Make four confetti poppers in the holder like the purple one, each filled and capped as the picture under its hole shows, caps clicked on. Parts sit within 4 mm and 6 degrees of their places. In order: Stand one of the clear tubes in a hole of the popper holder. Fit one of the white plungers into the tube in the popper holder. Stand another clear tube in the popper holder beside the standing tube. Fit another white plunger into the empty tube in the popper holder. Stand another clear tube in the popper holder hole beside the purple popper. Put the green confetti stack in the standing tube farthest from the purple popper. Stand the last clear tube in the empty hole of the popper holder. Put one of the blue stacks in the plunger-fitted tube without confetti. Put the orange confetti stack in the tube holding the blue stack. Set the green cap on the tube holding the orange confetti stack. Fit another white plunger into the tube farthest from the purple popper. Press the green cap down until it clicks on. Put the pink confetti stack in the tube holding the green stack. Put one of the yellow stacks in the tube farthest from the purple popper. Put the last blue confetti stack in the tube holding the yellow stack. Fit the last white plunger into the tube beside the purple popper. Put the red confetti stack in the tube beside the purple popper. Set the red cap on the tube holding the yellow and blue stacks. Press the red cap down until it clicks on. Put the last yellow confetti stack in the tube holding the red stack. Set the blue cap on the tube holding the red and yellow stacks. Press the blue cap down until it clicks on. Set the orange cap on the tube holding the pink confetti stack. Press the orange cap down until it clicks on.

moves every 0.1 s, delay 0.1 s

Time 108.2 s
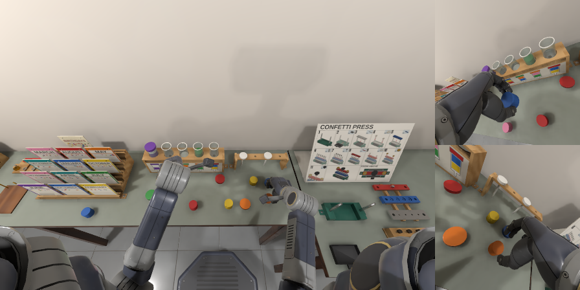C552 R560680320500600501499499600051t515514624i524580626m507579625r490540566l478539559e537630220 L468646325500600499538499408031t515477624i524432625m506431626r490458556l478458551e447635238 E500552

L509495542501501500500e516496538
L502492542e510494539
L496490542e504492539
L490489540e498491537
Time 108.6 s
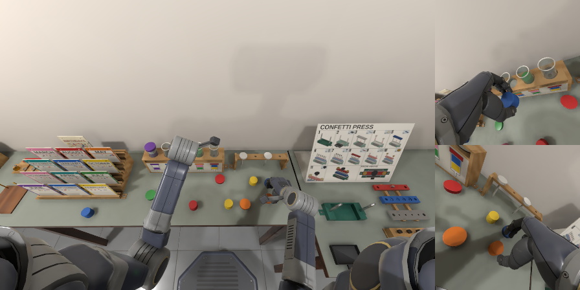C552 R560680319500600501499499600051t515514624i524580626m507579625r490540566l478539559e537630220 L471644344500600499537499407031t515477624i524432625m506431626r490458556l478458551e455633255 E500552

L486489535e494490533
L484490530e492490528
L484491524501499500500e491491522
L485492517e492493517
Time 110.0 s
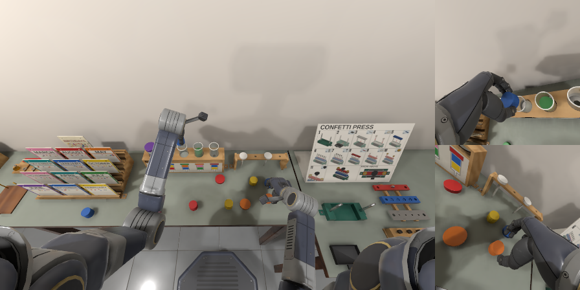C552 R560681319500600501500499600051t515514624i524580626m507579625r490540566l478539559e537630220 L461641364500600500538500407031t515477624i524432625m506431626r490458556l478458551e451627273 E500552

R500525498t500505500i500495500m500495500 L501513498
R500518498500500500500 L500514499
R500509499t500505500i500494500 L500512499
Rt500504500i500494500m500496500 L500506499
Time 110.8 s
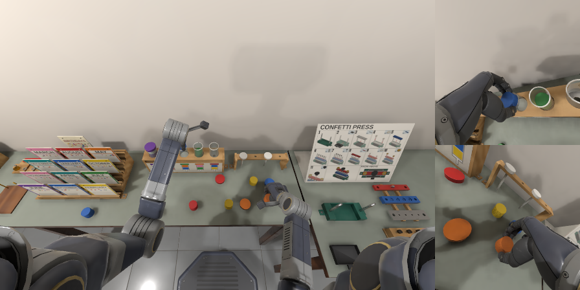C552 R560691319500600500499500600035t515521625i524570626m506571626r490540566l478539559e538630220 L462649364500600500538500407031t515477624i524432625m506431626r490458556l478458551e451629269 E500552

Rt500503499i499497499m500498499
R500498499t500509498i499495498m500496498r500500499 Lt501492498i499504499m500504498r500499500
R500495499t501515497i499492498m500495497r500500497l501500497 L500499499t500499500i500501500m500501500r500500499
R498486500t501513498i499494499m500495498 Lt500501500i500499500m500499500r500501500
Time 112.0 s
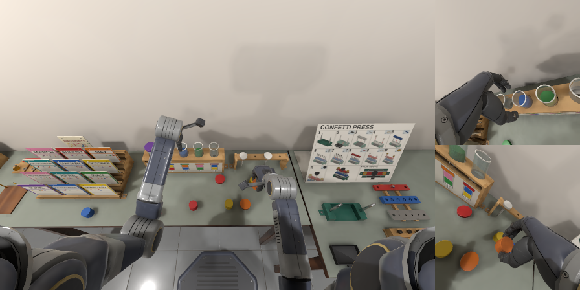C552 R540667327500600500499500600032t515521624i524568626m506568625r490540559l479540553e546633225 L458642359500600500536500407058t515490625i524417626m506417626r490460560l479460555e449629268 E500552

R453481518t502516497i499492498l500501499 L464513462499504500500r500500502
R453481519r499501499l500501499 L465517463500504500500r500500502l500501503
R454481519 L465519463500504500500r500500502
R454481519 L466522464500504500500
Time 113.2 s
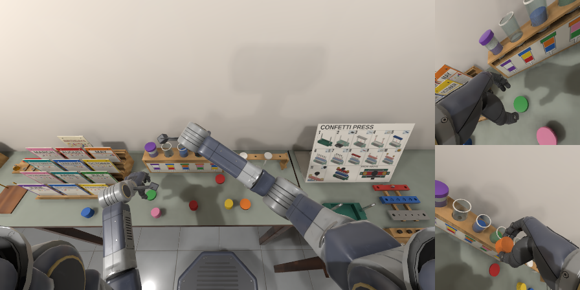C552 R478642353501600500500500600031t514522624i524568626m506568625r490543556l478542551e545614291 L423679324501600500519500402061t515491625i524415625m506415625r490460566l479461559e453633226 E500552

R464491519 L501506499
R476499516
R491506511
R501508505
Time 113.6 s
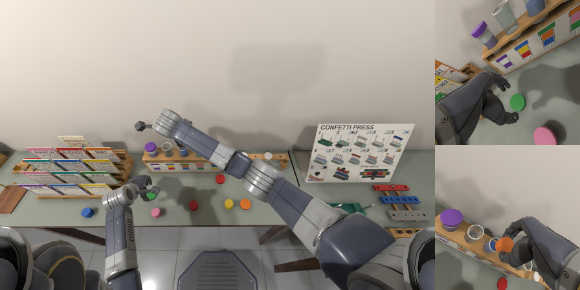C552 R462638362501600500499500600031t514522624i524568626m506568625r490543556l478542551e530602297 L423683324501600500519500402061t515491625i524415625m506415625r490460566l479461559e454633225 E500552

R504505502
L501499499
hold
hold
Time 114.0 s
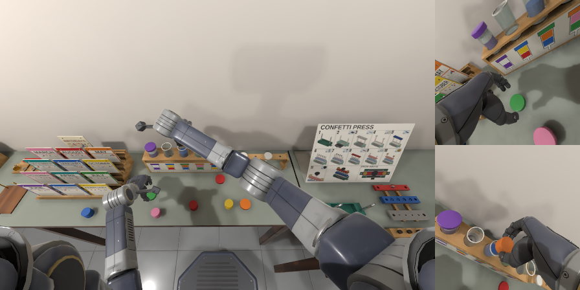C552 R462641363500600500499500600031t514522624i524568626m506568625r490543556l478542551e529602297 L423683324500600500519500402061t515491625i524415625m506415625r490460566l479461559e453633225 E500552

hold
hold
R502501499 L501501499
R501504499 L501504500
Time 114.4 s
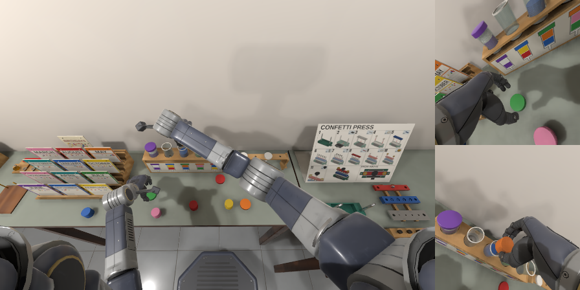C552 R462641363500600500499500600031t514522624i524568626m506568625r490543556l478542551e530602297 L423683324501600500519500402061t515491625i524415625m506415625r490460566l479461559e453633225 E500552

R500508499 L500512500
R500510498 L500522501
R501512498 L500525501t500495500i500505500m500505500
R501514499 L501518500
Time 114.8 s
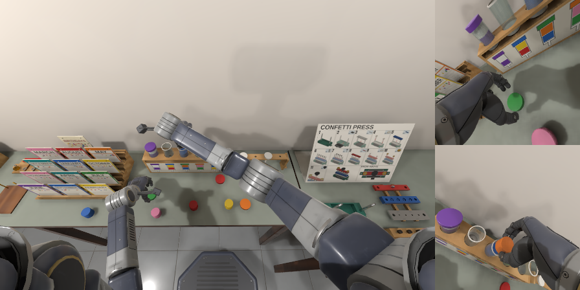C552 R461644364500600500499500600031t514522624i524568626m506568625r490543556l478542551e529603296 L423689324501600500519500402061t515491625i524415625m506415625r490460566l479461559e453633226 E500552

R501512499 L501508499i500505500m500505500
R501506498 L501502498t500496500i500505500m500505500
Lt500496500i500505500m500505500
Lt500496500i500505500m500505500
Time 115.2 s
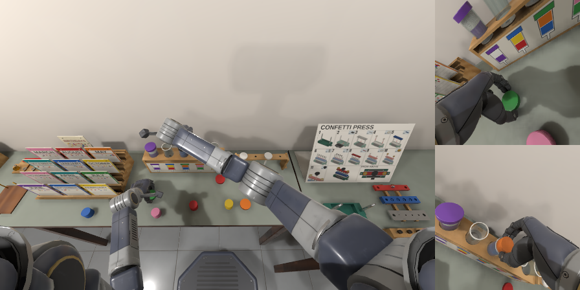C552 R462649363500600500499500600031t514522624i524568626m506568625r490543556l478542551e529604295 L423694324501600500519500402050t515486625i524421626m506421626r490460566l479461559e453633226 E500552

Lt500496500i500506500m500505500
Lt500498500i499501500m500501500
Lt500493499i499503499m500503499r500500499l500499499
Rt501509499i500495499m500496499 Lt501487498i499505499m500505498r500500497l501499497
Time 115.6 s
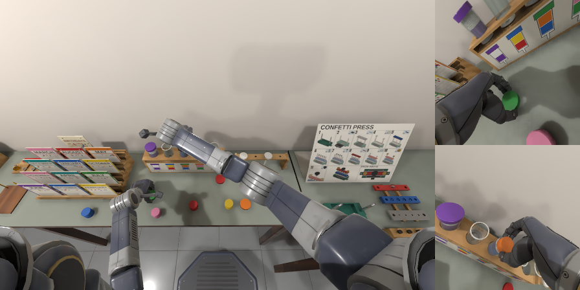C552 R461649363500600500499500600031t514522624i524568626m506568625r490543556l478542551e529604295 L423694324501600500519500402045t515485625i524425626m506425626r490460566l479461559e453633226 E500552

Rt500501500i500499500m500499500 Lt501485498i499507499m500507498
R501498499t500499500i500502500m500501500 Lt501484498i499508499m500508498r500500497l501499497
Rt500498500i499503500m500503500 Lr500500497l500500498
R501496499t500497500i500504500m500504500 L501498499t501485497l500500498
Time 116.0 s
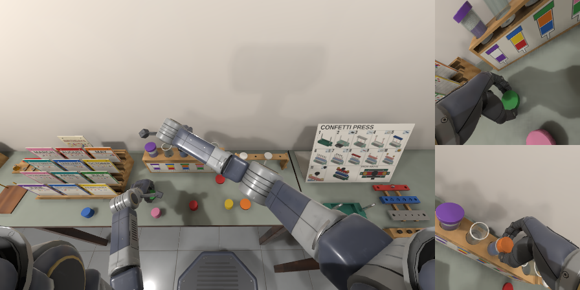C552 R461649363500600500499500600034t514520625i524569626m506570625r490543556l478542551e529604295 L423694324500600500519500402043t515483625i523426625m506425625r490460562l479460556e453633226 E500552

R501493499t500494500i500509500m500507500r500499502l500499501 L501495500r500500497l500500498
R505488499t501494500m500507500 L501486500
R514480499i500507500m500506500r500498506l501498505 L501472500r500499497l500499498
R527479499500499500500r500499504 L504461501
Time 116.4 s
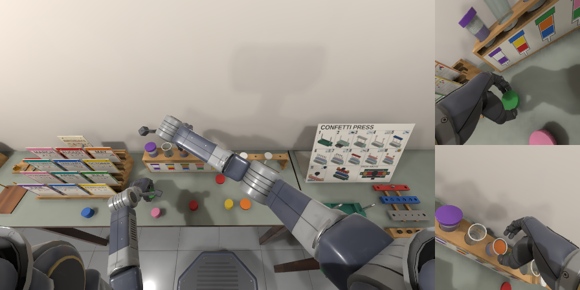C552 R463645363500600500499500600048t515514625i524578626m506577625r490542558l478541552e530604296 L423690325500600500519500402043t515483624i523426625m506426625r490460559l479460553e453633226 E500552

R542487499500498500500i500501500r500497504l500499503 L508453505
R551497499r500498503l500500502 L512450511r499499499l500499499
R554504500500498500500r500499503 L517452516
R554507500r500500502l501500502 L522457520500501500500
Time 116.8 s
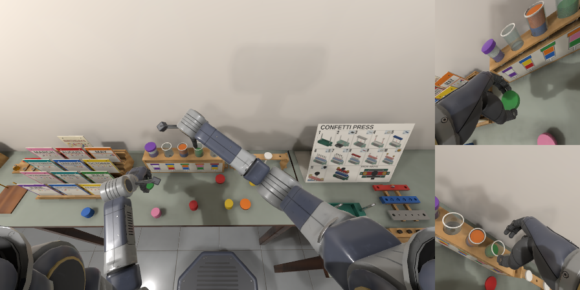C552 R481641364500600501497499600051t515513625i524580626m506579625r490539563l478539556e543610294 L426669328500600500519500402043t515483624i523426625m506426625r490459557l478459552e452634229 E500552

R553508499499498500500t500501500r500500502 L526462524r500499499l500500499
R553509499r500500502l500500502 L529465528
R553509500500498500500r500501501l500500502 L530468530
R553510500r500501501 L531470530
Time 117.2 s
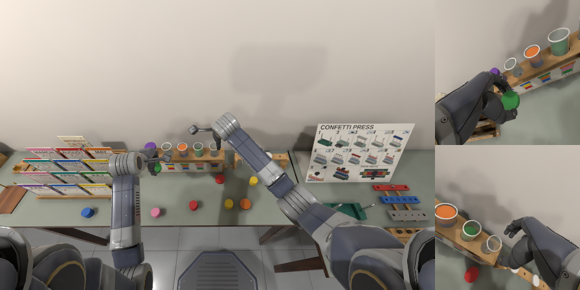C552 R505645364500600500494500600051t515514625i524580626m506579625r490539566l479539559e557619286 L438653340500600500518500402043t515483624i523426625m506426625r490458556l478458551e448635241 E500552

R553512499500498500500 L532471530
R549517499 L533472531500500500500
R542523499500499500500 L533475531
R530524499 L529483529
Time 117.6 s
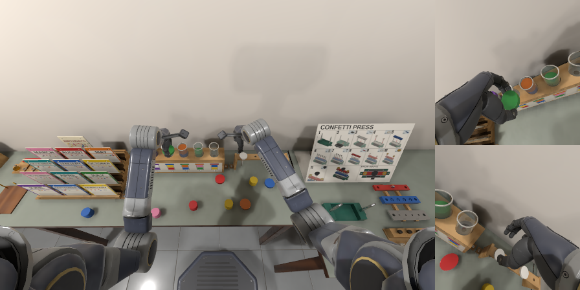C552 R527651364499600500492500600051t515514625i524580626m506579625r490540566l479539560e566625274 L452641354500600500518500402043t515483624i523426625m506426625r490458556l478458551e447632260 E500552

R516520499 L524497523
R506513499 L516507515
R501506499 L507509506
R499501499 L501506501
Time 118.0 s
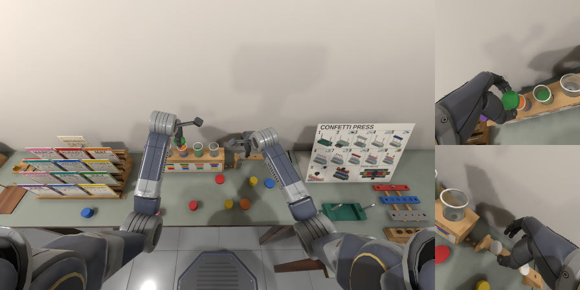C552 R533659363499600500491500600051t515514625i524580626m506579625r490540566l479539560e567628268 L461640363500600499518499402043t515483624i523426625m506426625r490458556l478458551e449628271 E500552

hold
R499500498500499500500
R500500499
hold
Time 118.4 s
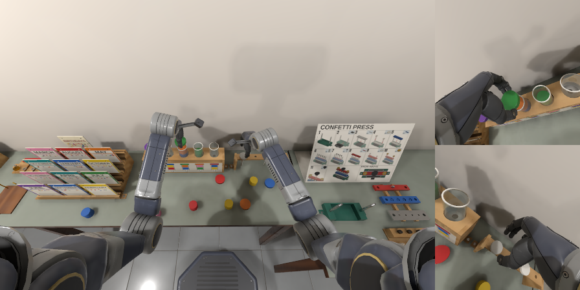C552 R533660364499600500490500600051t515514625i524580626m506579625r490540566l479539560e567628268 L461641363500600500518500402043t515483624i523426625m506426625r490458556l478458551e449628271 E500552

hold
hold
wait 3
R500500499 L501502499500500501500
R499504499 L501508499501500502500
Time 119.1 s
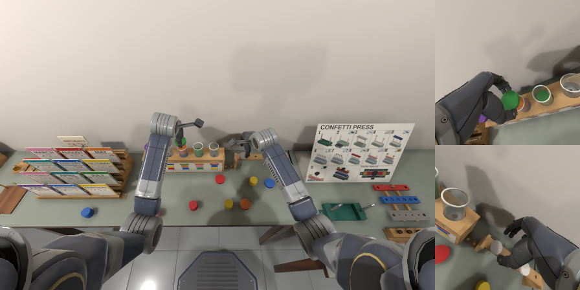C552 R533660364499600500490500600051t515514625i524580626m506579625r490540566l479539560e567628268 L461641363500600500518500402043t515483624i523426625m506426625r490458556l478458551e449628271 E500552

R498511498 L500513499501500503500
R498521498 L500514499
R498525499t500505500i500495500m501495500 L500515499501500501500
R499519499 L500516499
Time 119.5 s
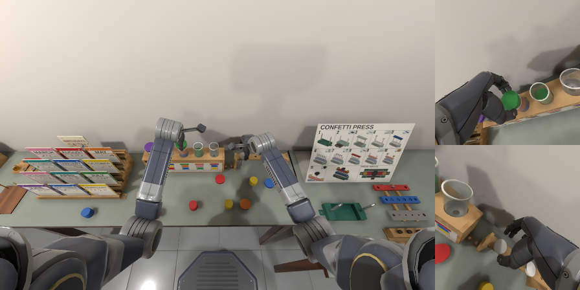C552 R532667363500600499490500600050t515514625i524580626m506579625r490540566l479539560e566628267 L461647363497600501518501402043t515483624i523426625m506426625r490458556l478458551e449629268 E500552

R500509499t500505500i500494500m500495500 L500514499
R500503499t500505500i500494500m500495500 L500511498
Rt500505500i500493500m500495500 L499509498
Rt500504500i500493500m500495500
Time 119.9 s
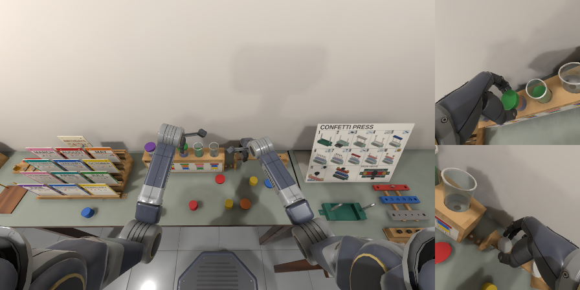C552 R532671364499600500490500600037t515520625i524572626m506572625r490540566l479539560e566629266 L461652364497600501518502402043t515483624i523426625m506426625r490458556l478458551e449630266 E500552

Rt500501500i500493500m500495500
Rt500504499i500497499m500498499
Rt501510498i499495498m500497498r500500498l500500498
Rt501516496i499493497m500494497r500500497l501500497 L500501499t501491499i500505499m500504499
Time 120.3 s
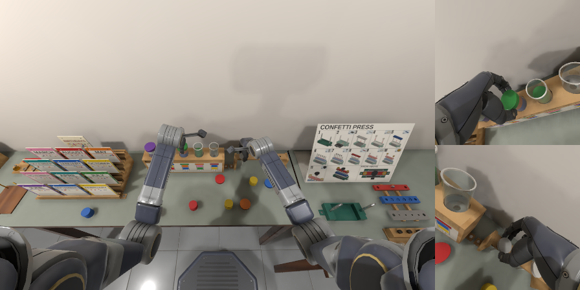C552 R532671364499600500490500600033t515521625i524568626m507569625r490540566l479539560e566629266 L461652364497600502518503402042t515484624i523426625m506426625r490458556l478458551e449630266 E500552

L500500498t500498500i500501500m500501500
Ri499492498r500500497l501501497 L500499498t500501500i500499500m500499500
Rr500500497 Lt500502500i500497500m500497500
Rr500500497l500500498 Lt500503500i500496500m500496500
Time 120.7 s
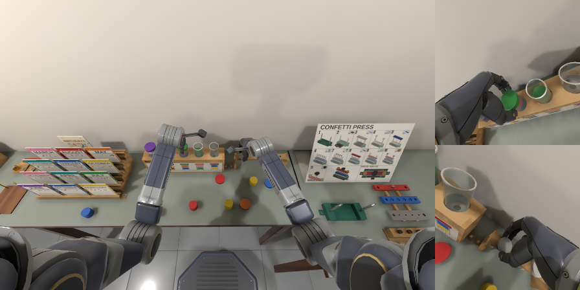C552 R532671364499600500490500600031t515523624i524568625m507569625r490540562l479540556e566629266 L461652363497600501518502402046t515485624i524425626m506425625r490458556l478458551e449630266 E500552

Rr500500497l500500498 L500499499t500506500i500493500m500493500r500501501l500501501
L500493499t500504500i500493500m500493500r500503503
Rr500501497l500501498 L500481499r500502506l500501504
L500474501i500498500
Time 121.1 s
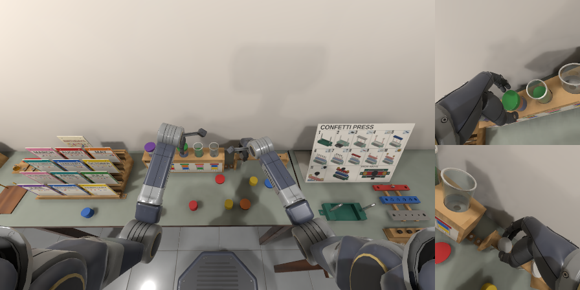C552 R532671364499600500490500600031t515523624i524568625m507569625r490540559l479540554e566629266 L461650363497600501518502402058t515490624i524417625m507417625r490460558l478459552e449630266 E500552

L499480508l501501506
Rr499501498l500501498 L498493514r500500502
L497503519r500500502l501501504
L497507517r500500502
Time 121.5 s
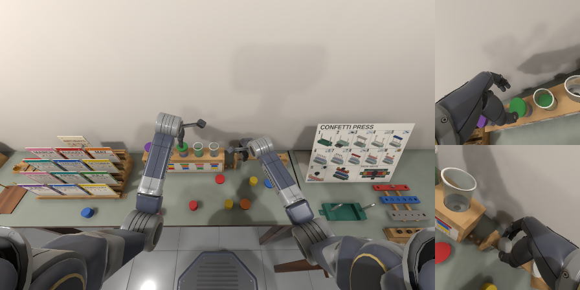C552 R532671364499600500490500600031t515523624i524568625m507569625r490541557l478541551e566629266 L461644368497600501518502402059t515490624i524416626m507416625r490460563l478461558e450627272 E500552

Rr500502499 L498504509r500500502
Lr500500502
hold
hold
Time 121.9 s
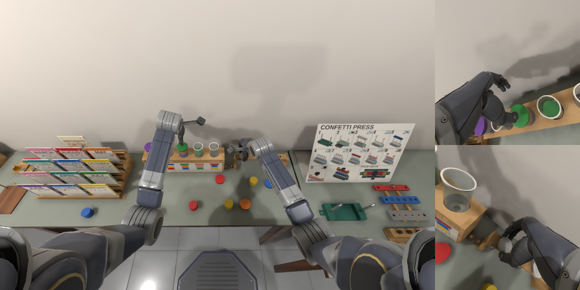C552 R532671363499600500490500600031t515523624i524568625m507569625r490543556l478542551e566629265 L460646372497600501518502402059t515490624i524416626m507416625r490460565l479461559e450626275 E500552

hold
hold
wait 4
L500504498
L499509497
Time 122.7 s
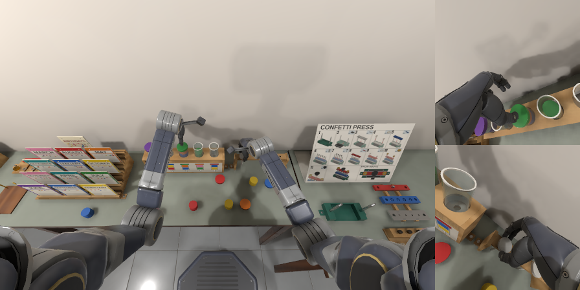C552 R532671364499600500490500600031t515523624i524568625m507569625r490543556l478542551e566629266 L460646372497600501518502402059t515490624i524416626m507416625r490460566l479461559e450626275 E500552

L499507497
L500503497
L501503496
L502503496
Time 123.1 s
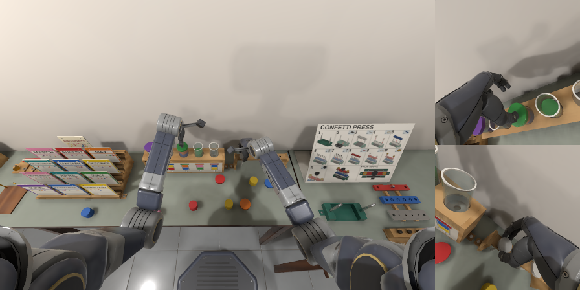C552 R532671364499600500490500600031t515523624i524568625m507569625r490543556l478542551e566629266 L460648371497600501518502402059t515490624i524416626m507416625r490460566l479461559e450627274 E500552

L501504497
L500502497t501502501
L500496497
L500490498
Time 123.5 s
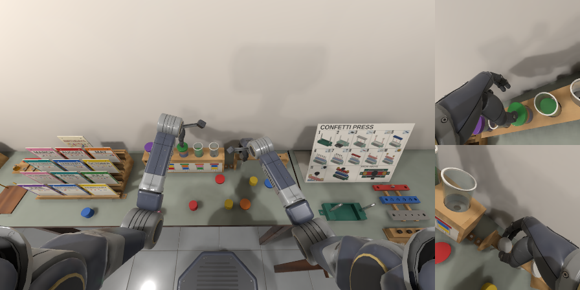C552 R532671364499600500490500600031t515523624i524568625m507569625r490543556l478542551e566629266 L461648371497600501518502402057t514489624i524416626m507416625r490460566l479461559e450627273 E500552

L500489499
hold
hold
hold
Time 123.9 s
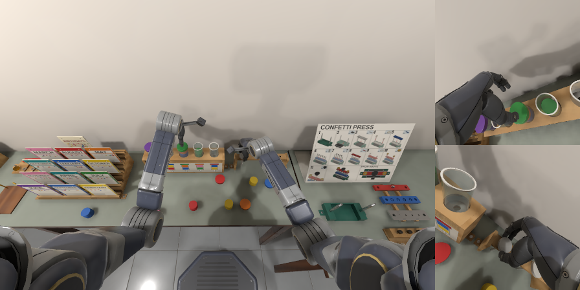C552 R532671364499600500490500600031t515523624i524568625m507569625r490543556l478542551e566629265 L461645370497600501518502402060t515491625i524416626m507416625r490460566l479461559e450626274 E500552

hold
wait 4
L499503501t500498499i500502500m500502500
L498507503
L498509502t500493500i500504500m500504500r500499498l500500498
